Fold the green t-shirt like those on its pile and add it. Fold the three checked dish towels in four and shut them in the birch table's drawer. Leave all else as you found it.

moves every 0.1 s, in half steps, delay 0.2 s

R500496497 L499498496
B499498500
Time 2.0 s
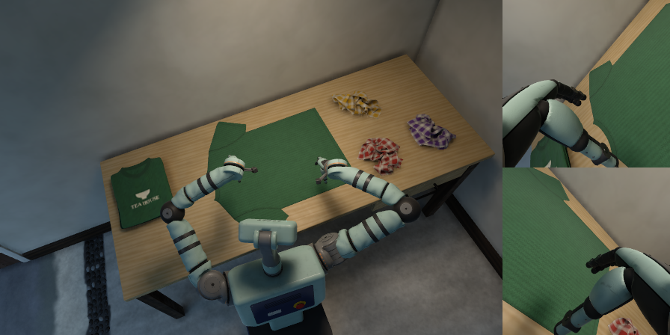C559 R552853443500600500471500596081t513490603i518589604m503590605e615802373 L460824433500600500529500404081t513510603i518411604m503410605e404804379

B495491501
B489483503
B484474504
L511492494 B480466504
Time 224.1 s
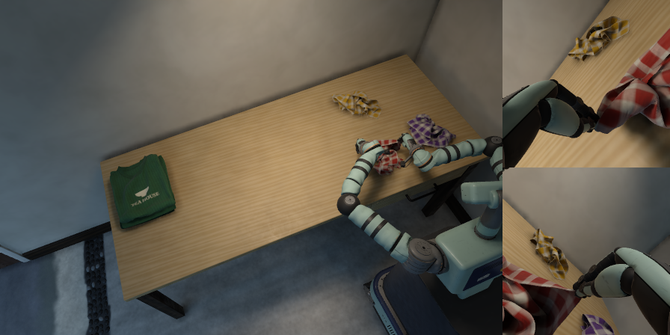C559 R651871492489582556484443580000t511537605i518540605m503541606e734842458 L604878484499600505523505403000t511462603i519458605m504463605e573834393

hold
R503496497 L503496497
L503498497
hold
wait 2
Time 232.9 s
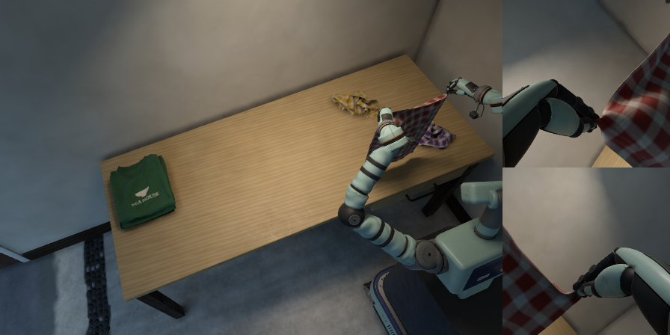C559 R669775481473585546456447573000t510539605i518540605m503542607e751795447 L602775453502588547497547412000t511462603i519458605m504463605e566795367

hold
hold
hold
hold
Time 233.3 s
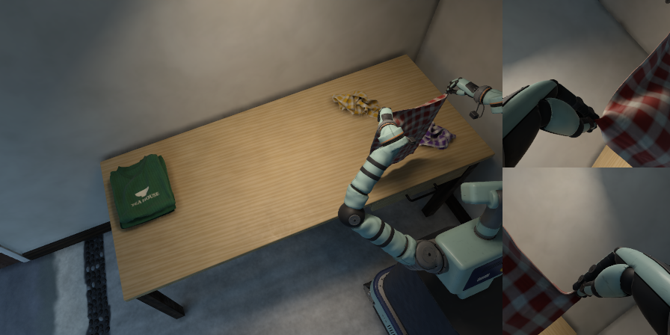C559 R669775481473585546456447573000t510539605i518540605m503542607e751795447 L602775453502588547497547412000t511462604i519458605m504463605e566795367

hold
hold
hold
hold
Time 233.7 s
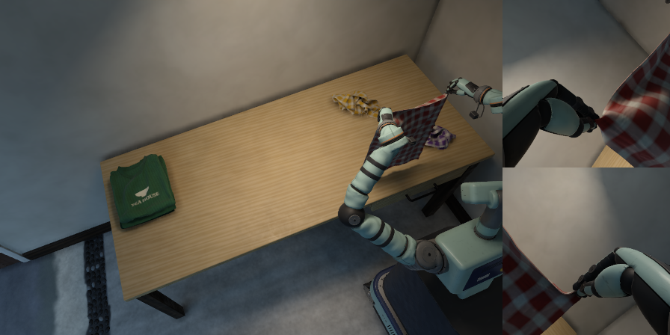C559 R669775481473585546456447573000t510539605i518540605m503542607e751795447 L602775453502588547497547412000t511462604i519458605m504463605e566795367

hold
hold
B501505500
B502512500
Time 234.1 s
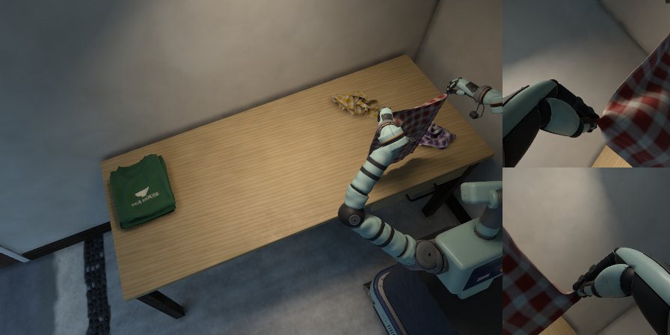C559 R669775481473585546456447573000t510539605i518540605m503542607e751795447 L602775453502588547497547412000t511462604i519458605m504463605e566795367

B503520500
B504528500
B505536500
B507542500
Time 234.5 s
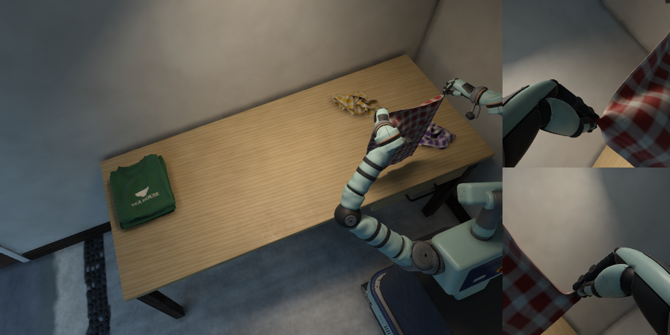C559 R662775480472585546457447573000t510539605i518540605m503542607e743795445 L595775451501588547497547412000t511462604i519458605m504463605e558795365

B508548500
B508553500
B509559499
B510563499
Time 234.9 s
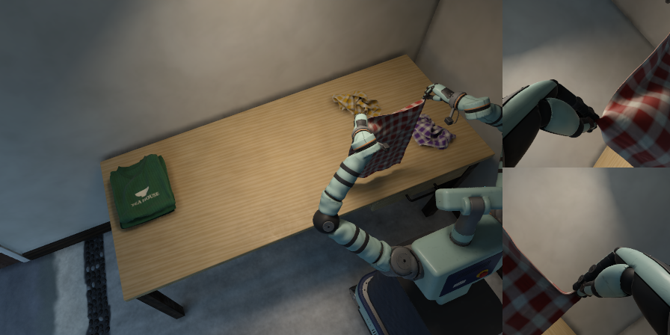C559 R641775475472585546457447573000t510539605i518540605m503542607e723795440 L574775447501588547497547412000t511462604i519458605m504463605e538795361

B510565500
B510568500
B511569500
B511569500
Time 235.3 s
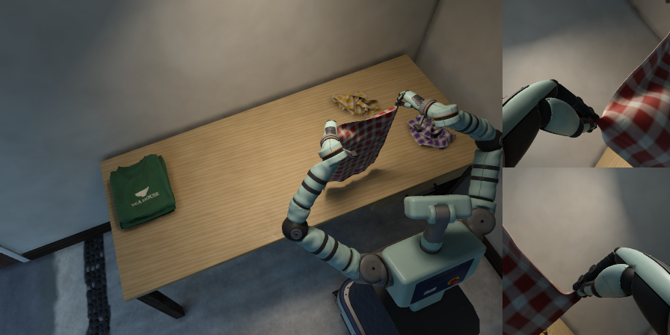C559 R613775469473585546457447573000t510539605i518540605m503542607e694795434 L545775440502588547497547412000t511462604i519458605m504463605e509795354

B511568500
B510567500
B510564500
B509561500
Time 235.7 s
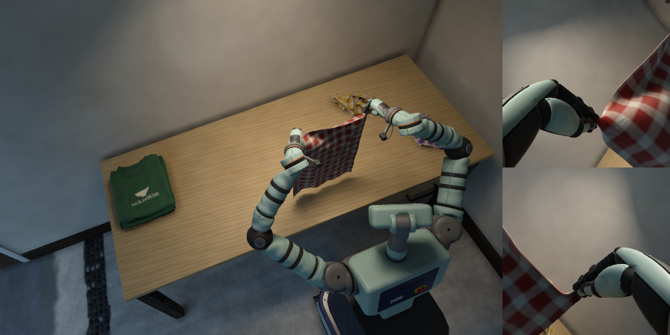C559 R583775462473585546457447573000t510539605i518540605m503542607e665795427 L515775433502588547497547412000t511462604i519458605m504463605e480795348

B509557500
B508551500
B507545500
B506539499
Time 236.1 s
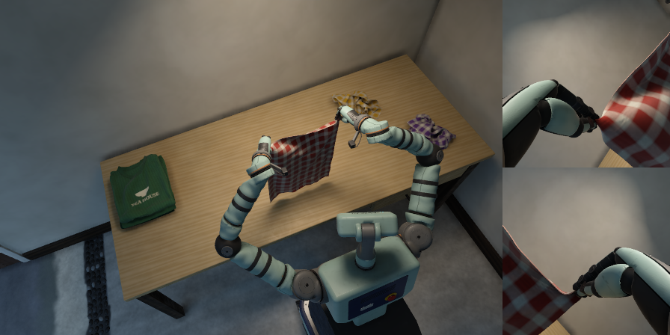C559 R557775456473585546456447573000t510539605i518540605m503542607e640795422 L490775427502588547497547412000t511462604i519458605m504463605e455795342

B505532499
B504525500
B503517500
B501508500
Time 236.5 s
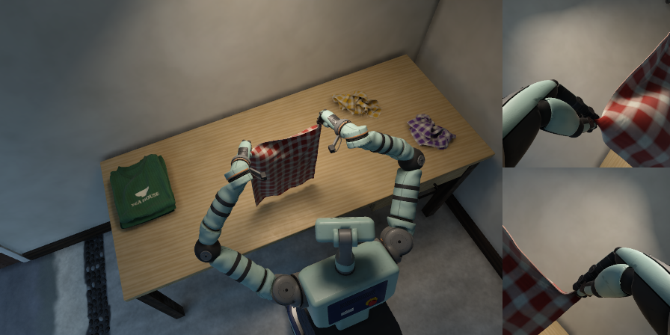C559 R543775453473585546457447573000t510539605i518540605m503542607e626795418 L475775424502588547497547412000t511462604i519458605m504463605e440795339

hold
hold
hold
hold
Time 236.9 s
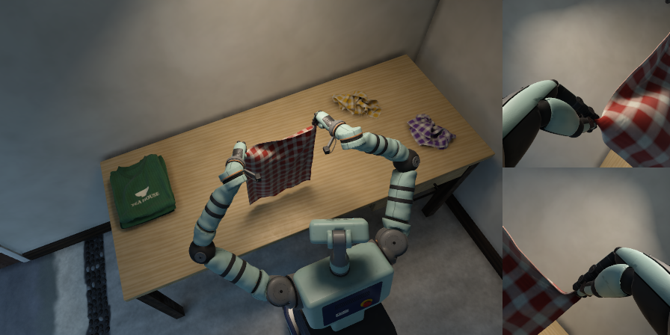C559 R542775453473585546457447573000t510539605i518540605m503542607e624795418 L474775424502588547496547412000t511462604i519458605m504463605e438795339

hold
hold
hold
hold
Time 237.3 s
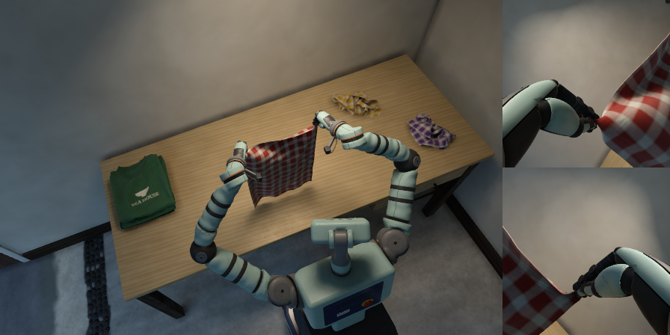C559 R541775453473585546457447573000t510539605i518540605m503542607e623795418 L474775424502588547497547412000t511462604i519458605m504463605e438795339

hold
hold
hold
hold
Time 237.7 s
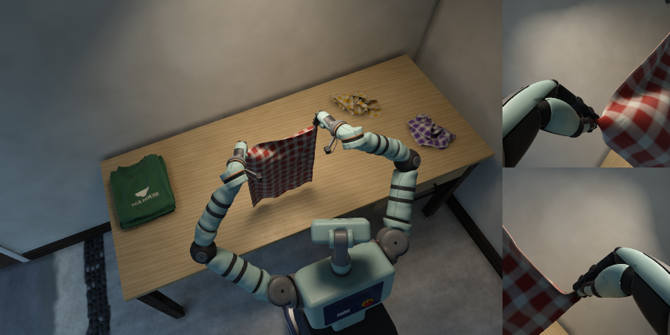C559 R542775453473585546457447573000t510539605i518540605m503542607e623795418 L474775424502588547496547412000t511462604i519458605m504463605e438795339

hold
hold
hold
hold
